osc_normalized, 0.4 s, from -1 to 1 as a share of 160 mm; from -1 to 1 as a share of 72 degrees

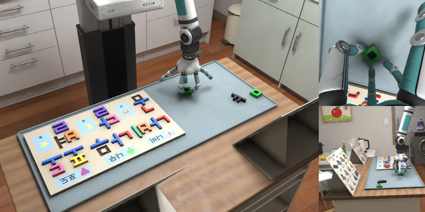R 489 166 846, 0 0 -100, 93 -37 0, 59, tips 0 -37 147, 113 -36 129, 22 30 147, -22 30 147, -113 -36 129. Base. Camera 1456 -470 1698, -68 35 -65, 45 89 1

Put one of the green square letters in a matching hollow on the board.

[0.007, 0.003, -0.111, 0.000, 0.000, 0.000, 0.47, 0.000, 0.051, 0.000, 0.000, 0.000, 0.000, -0.026, -0.032, 0.000, 0.026, -0.036, 0.000, 0.000, 0.000, 0.000, 0.000, 0.000, 0.000]
